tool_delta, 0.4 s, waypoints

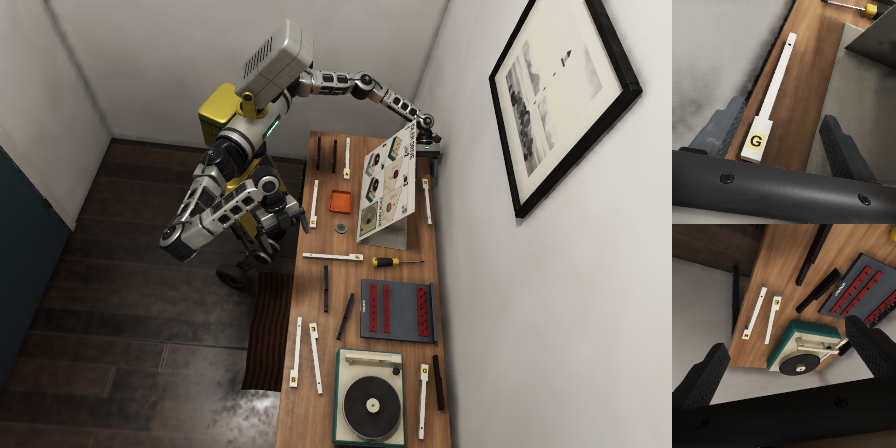R -17 1089 595, 29 91 -31, 84 -9 54, 110. L 511 1326 1050, 8 56 -82, -99 0 -10, 72. Base. Camera 1404, 10 85 51, 99 -11 0

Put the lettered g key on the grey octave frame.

R500501500500500500500 L457499536500500500500 B500500500
